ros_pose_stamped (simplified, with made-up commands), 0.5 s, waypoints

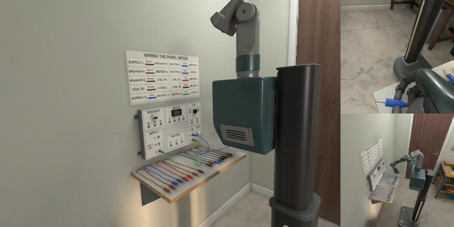R 364 -487 45, -19 -39 -90, -70 69 -15, 1, tips 17 35 106, 22 57 108, 7 45 62, -10 43 56, -22 42 50. Base. Camera -235 580 474, 76 -63 -15, -64 -76 -6
pose: {position: {x: 0.3635, y: -0.4866, z: 0.0450}, orientation: {x: 0.360, y: -0.905, z: 0.151, w: 0.167}}
gripper: {position: 0.0008}
thumb: {thumb_x: 0.0170, thumb_y: 0.0352, thumb_z: 0.1063}
index: {index_x: 0.0217, index_y: 0.0566, index_z: 0.1080}
middle: {middle_x: 0.0066, middle_y: 0.0453, middle_z: 0.0617}
ring: {ring_x: -0.0101, ring_y: 0.0429, ring_z: 0.0555}
little: {little_x: -0.0220, little_y: 0.0420, little_z: 0.0504}
base: {forward: 0.0000, left: 0.0000, turn_left: 0.000}

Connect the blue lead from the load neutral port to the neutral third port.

pose: {position: {x: 0.3849, y: -0.4401, z: 0.0893}, orientation: {x: 0.539, y: -0.810, z: 0.228, w: 0.029}}
gripper: {position: 0.0000}
thumb: {thumb_x: 0.0189, thumb_y: 0.0462, thumb_z: 0.1002}
index: {index_x: 0.0206, index_y: 0.0456, index_z: 0.1020}
middle: {middle_x: 0.0066, middle_y: 0.0446, middle_z: 0.0623}
ring: {ring_x: -0.0102, ring_y: 0.0431, ring_z: 0.0555}
little: {little_x: -0.0213, little_y: 0.0412, little_z: 0.0510}
